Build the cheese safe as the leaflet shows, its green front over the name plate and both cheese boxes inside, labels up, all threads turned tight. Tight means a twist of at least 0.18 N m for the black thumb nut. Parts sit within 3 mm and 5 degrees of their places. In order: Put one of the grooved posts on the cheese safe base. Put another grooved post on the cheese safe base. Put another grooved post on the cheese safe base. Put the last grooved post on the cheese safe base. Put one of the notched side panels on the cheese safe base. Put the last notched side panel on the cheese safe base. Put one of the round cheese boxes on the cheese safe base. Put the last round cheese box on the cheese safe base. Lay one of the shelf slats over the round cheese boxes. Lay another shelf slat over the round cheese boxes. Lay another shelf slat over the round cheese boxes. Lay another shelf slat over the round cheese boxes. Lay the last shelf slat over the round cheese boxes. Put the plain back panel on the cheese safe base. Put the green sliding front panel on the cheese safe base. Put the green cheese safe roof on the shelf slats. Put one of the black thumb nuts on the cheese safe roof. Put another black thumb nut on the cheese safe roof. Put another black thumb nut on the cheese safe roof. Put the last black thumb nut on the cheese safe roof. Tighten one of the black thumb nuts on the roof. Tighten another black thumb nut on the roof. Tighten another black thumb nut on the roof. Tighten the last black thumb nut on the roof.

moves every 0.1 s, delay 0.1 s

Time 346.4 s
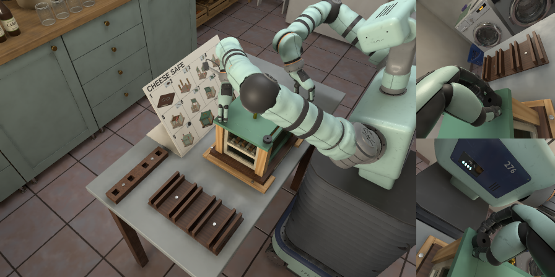C549 R580670450500600500562500422019t509524604i521554604m507557605e611625520 L512670430500600500508500600018t515476604i520443606m504447605e530608385

R499499499500501501500t500498500i499502500m500501500 L499497500500500501500t500501500i500498500m500498500
R499499500500488501500t500498500i499502500m500502500 L499498500501483500500t500502500i500498500m500498500
R499499500500476500500t501494500i499506500m500505500 L499499500501464500500t500506500i500495500m501495500
R499499499500470500500t502494500i499507500m499506499 L499499499501455500500t499506500m501493499
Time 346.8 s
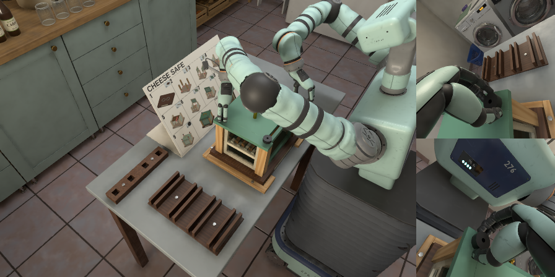C549 R580670450500600500565500424025t509521604i520557605m507559605e610625519 L511669430499600500500500600024t515478604i520440606m504443605e530608386

R500499498500471500500t503496500i499507500m499504500 L501499499500457500500t498504500i500498499m502494499
R502499498500482500500i500504500m499500500 L502499499500473500500t498502500
Ri500499500 L503498499500491500500m500500501
hold
